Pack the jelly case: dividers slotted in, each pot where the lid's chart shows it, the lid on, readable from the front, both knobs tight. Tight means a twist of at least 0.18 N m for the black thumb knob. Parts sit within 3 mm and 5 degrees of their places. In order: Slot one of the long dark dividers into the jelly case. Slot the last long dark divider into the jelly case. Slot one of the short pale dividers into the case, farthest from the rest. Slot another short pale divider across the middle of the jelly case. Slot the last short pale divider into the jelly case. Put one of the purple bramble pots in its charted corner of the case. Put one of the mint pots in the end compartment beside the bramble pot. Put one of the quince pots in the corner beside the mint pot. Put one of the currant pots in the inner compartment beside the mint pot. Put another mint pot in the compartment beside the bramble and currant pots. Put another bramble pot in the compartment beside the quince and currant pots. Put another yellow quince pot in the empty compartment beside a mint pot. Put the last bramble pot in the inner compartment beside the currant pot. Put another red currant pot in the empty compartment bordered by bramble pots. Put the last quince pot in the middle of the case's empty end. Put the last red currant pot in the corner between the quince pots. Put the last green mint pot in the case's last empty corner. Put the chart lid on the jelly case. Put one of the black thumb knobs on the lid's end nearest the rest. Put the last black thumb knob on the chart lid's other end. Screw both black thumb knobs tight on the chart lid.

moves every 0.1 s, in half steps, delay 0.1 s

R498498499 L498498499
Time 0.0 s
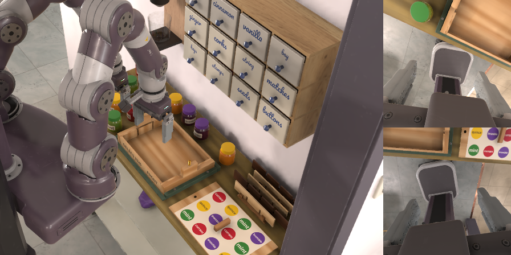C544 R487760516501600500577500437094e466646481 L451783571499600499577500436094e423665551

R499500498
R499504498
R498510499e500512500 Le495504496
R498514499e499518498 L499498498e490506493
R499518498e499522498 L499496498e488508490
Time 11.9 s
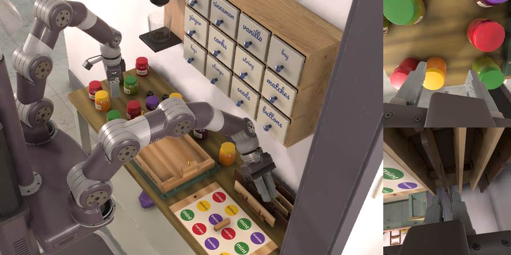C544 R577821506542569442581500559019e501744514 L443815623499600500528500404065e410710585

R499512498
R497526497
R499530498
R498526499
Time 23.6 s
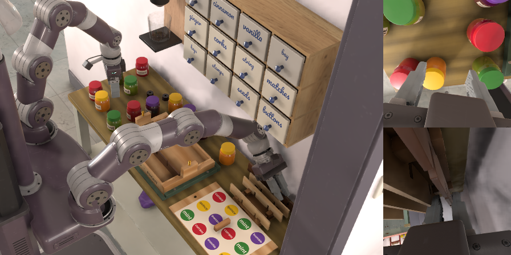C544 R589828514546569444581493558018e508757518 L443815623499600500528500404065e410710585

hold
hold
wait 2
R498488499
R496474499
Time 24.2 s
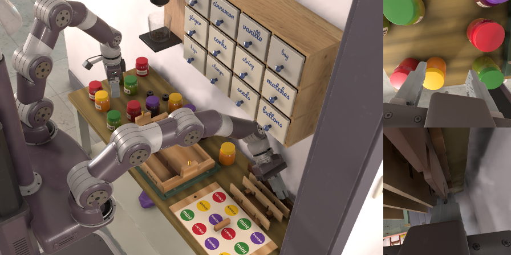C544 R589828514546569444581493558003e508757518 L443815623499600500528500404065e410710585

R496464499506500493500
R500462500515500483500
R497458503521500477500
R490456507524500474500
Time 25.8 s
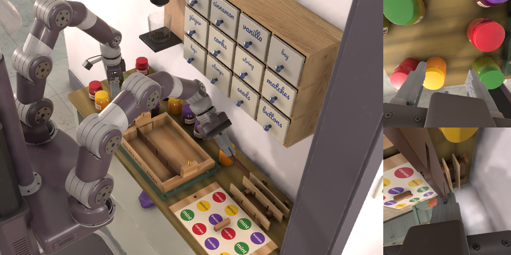C544 R545808542554569452579479557003e476731525 L443815623499600500528500404065e410710585

R408512553490500514500
R408516553488500513500
R411520552488502513500
R414526548490502512500
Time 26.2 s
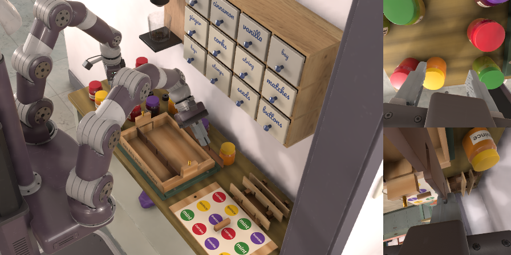C544 R525810554548570446580490559003e469733533 L443815623499600500528500404065e410710585

R428526540491500510500
R448520529493500509500
R468512516496500505500
hold
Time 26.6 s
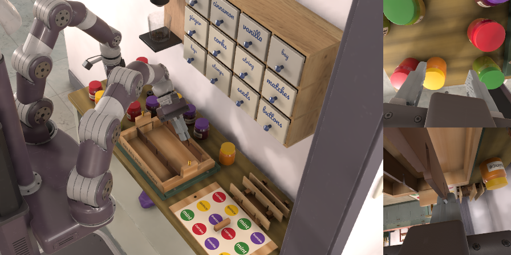C544 R510815563543569442581499559003e465739541 L443815623499600500527500404065e410710585

hold
hold
hold
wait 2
R501498496
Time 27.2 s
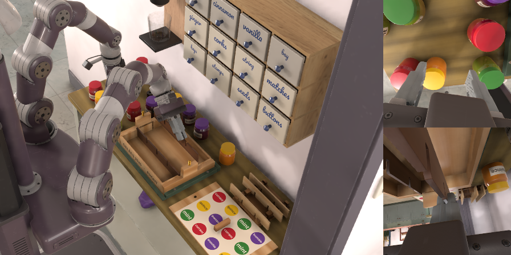C544 R509816564542569441581500559003e464740542 L443815623499600500528500404065e410710585

hold
hold
hold
R495502495503500503500
R491504489505500504500
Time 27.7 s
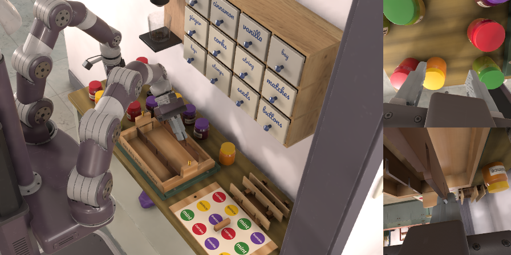C544 R509816563542570442581500559003e464740542 L443815623499600500528500404065e410710585

R489506487505500505500
R491508489505500505500
R493512494
R497516497502500501500
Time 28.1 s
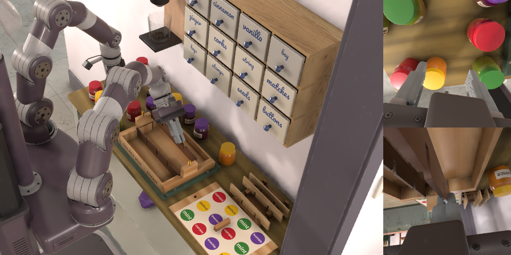C544 R507818561540573444581501559003e464738540 L443815623499600500528500404065e410710585

R501516496
R504514495
R502512494500500500500
R499514498497500497500
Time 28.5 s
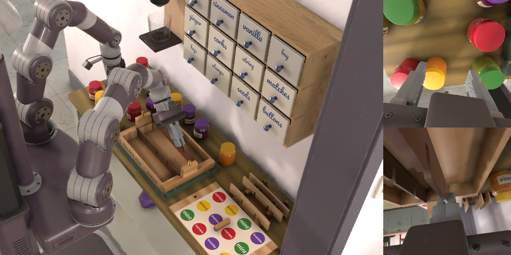C544 R507822561540573444581501559003e464740541 L443815623499600500528500404065e410710585

R498518499493500496500
R498518499493500494500
R498520499
R498520499
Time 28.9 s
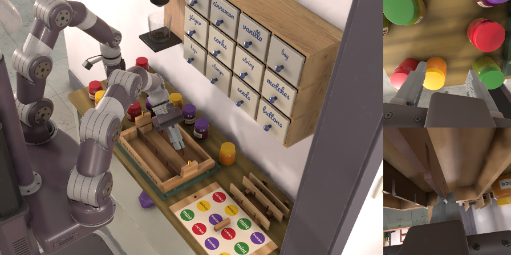C544 R507825561542569441581501559003e464743543 L443815623499600500528500404065e410710585

R500516500500500500500
R501512498
hold
hold
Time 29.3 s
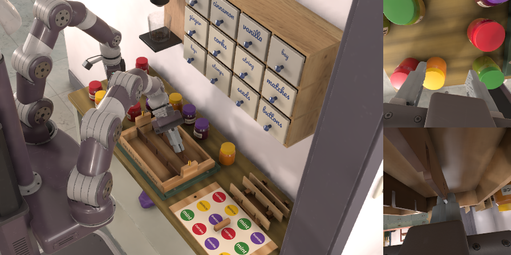C544 R507828561542569441581501559003e464746545 L443815623500600500528500404065e410710585

R501504498500500500515
hold
hold
hold
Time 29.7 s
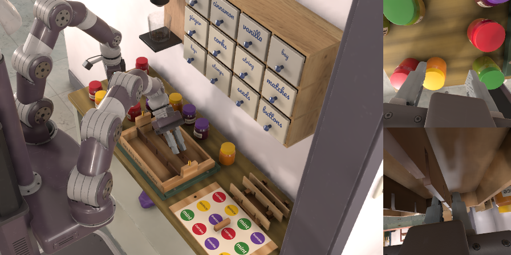C544 R507829562542569441581501559018e464747545 L443815623499600500528500404065e410710585

R499488498
R499470498
R513458489
R541454472
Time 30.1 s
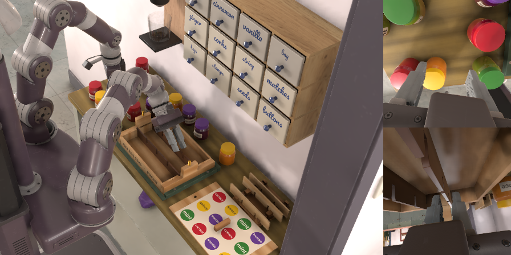C544 R507825561542569441581501559018e464745544 L443815623499600500528500404065e410710585

R570462457
R587480448
R595494442
R595500442
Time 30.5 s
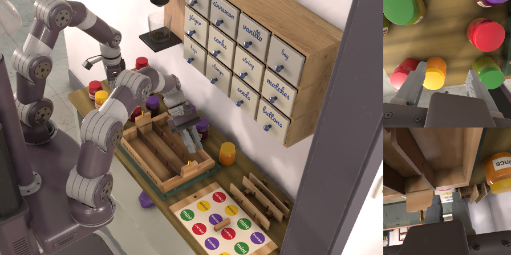C544 R523819552542569441581501558018e470739538 L443815623500600500527500404065e410710585

R595500442501500498500 L499498498
R595500442
R595500442
R597500442
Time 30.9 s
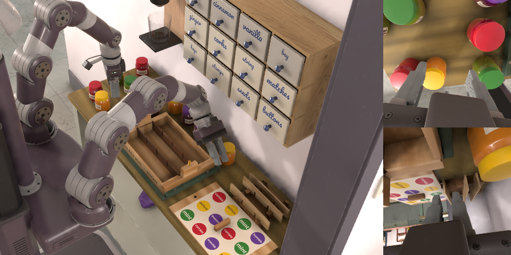C544 R544819540541569441581501558018e481740532 L443815623500600500528500404065e410710585

R598502440
R597500442
R595500444501498496500
R590500444
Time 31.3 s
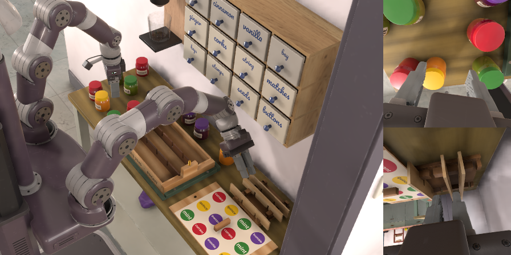C544 R565820527541569441582501558018e493744526 L443815623500600500528500404065e410710585

R578500453
R557500466
R535498481
R513498491
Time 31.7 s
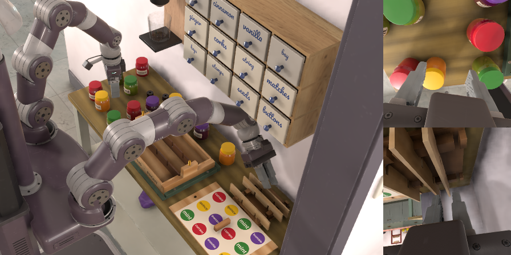C544 R580820518542569441581500558018e502749521 L443815623499600500528500404065e410710585

hold
hold
hold
hold
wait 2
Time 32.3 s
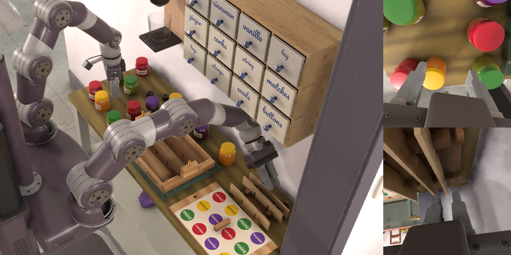C544 R580820518543569441581500558018e503749520 L443815623499600500528500404065e410710585

R498498499
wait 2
R494512498
R491528495500502500500
R493534496
R496532499
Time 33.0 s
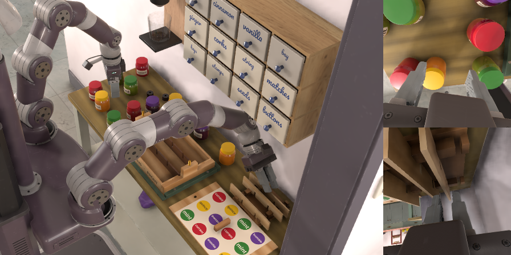C544 R580824517542569441582500558018e503751521 L443815623499600500528500404065e410710585

R498520499
hold
hold
R498498499500500500481
hold
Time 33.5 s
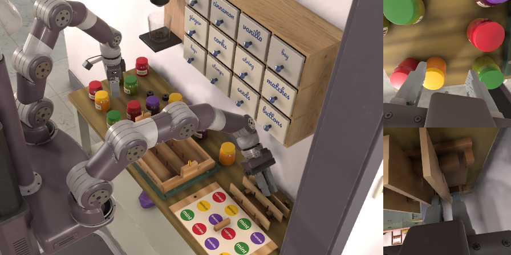C544 R579828517542569441582500558018e504753521 L443815623499600500528500404065e410710585

hold
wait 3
R499496498
R499482498
R500468500503500497500
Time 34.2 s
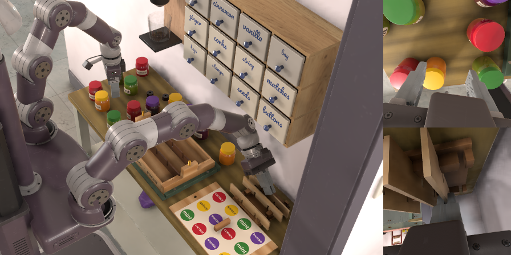C544 R579828517542569441582500558003e504753521 L443815623499600500528500404065e410710585

R501462502512500487500
R496462505519498478500
R479460517519490476500
R453464533516482480500
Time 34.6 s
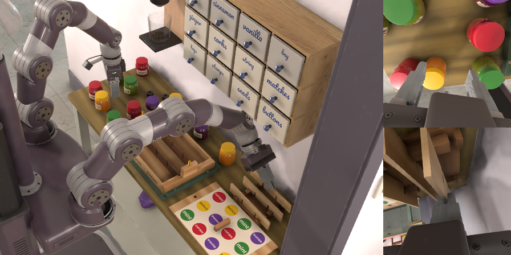C544 R580821518549569446581488558003e500746519 L443815623499600500528500404065e410710585

R428472548509472490500
R413482557502464499500
R409488557499464504500
R408492559496464507500
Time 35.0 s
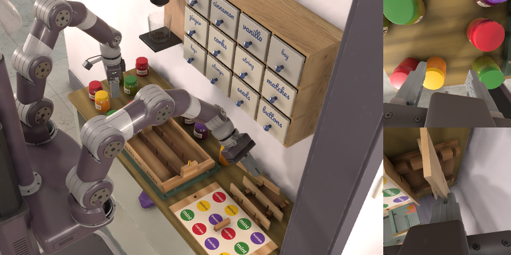C544 R566815528565567464565476572003e485734516 L443815623499600500528500404065e410710585

R408492559494462507500
R407492559493462504500
R407492559493462504500
R407490559493462504500
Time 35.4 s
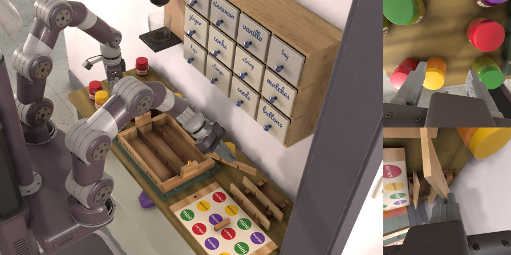C544 R546813541571568480543481588003e471727515 L443815623499600500528500404065e410710585

R407490559493462504500
R407492559493462504500
R407492559493462504500
R406490561493460502500
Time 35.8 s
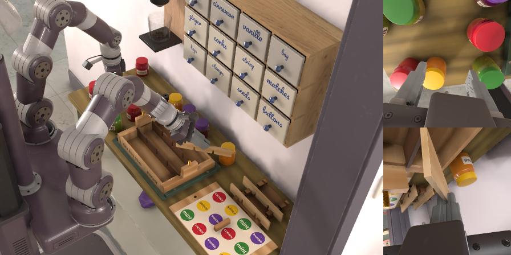C544 R523811556572569499514487598003e457722513 L443815623499600500528500404065e410710585

R406490561494460500500
R409492557494462500500e469484508 Le500502500
R414496553494462500500e474484509
R424500549492460500500e477490508 Le500500500
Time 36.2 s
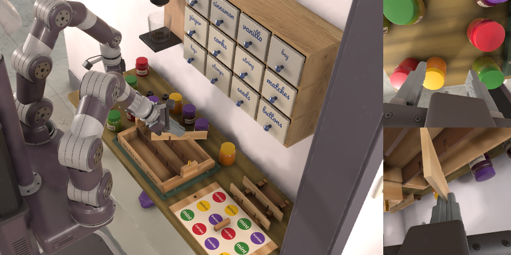C544 R506810567571569514489491599003e452720513 L443815623499600500528500404065e410710585

R434506544492460498500
R444510538494462498500
R458516530495462496500
R471520521495464496500
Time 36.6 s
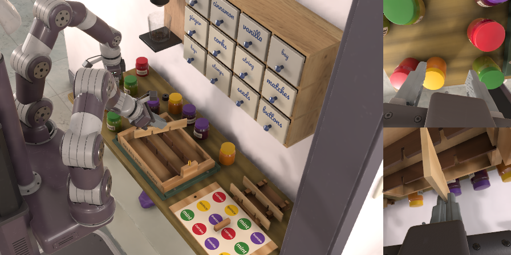C544 R491811577565570530461497592003e447719514 L443815623499600500527500404065e410710585

R482518512497472497500e501504502 Le500502500
R491512504498482499500e503502503
R498506501498490499500e504502501
R500500500
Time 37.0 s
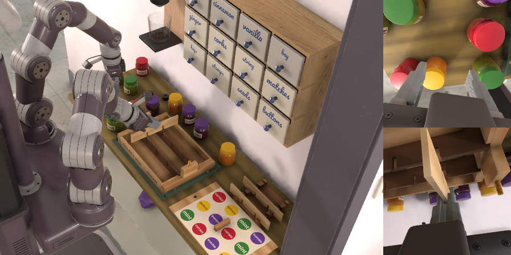C544 R487815580559569541443500582003e447720514 L443815623499600500528500404065e410710585

hold
hold
R501500498499500504500
R500502500496500505500
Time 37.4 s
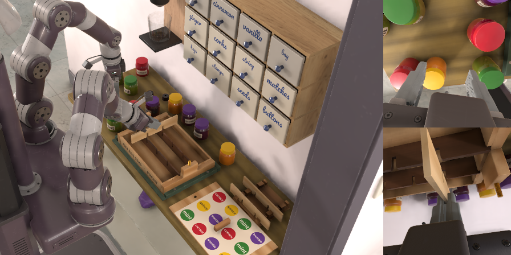C544 R487815580558570542441501581003e447720514 L443815623499600500528500404065e410710585

R500504500496500507500
R498506499496498507500
R498510499
R501516498
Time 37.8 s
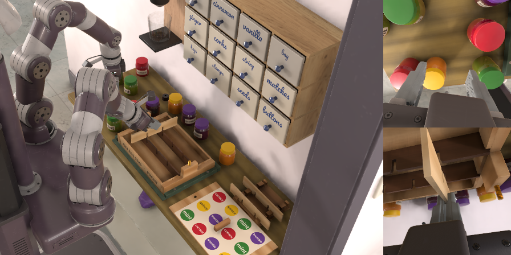C544 R486817581554574540441501580003e448720516 L443815623499600500528500404065e410710585

R502514499
R502512501
R501514498501500498500
R499516498503500497500
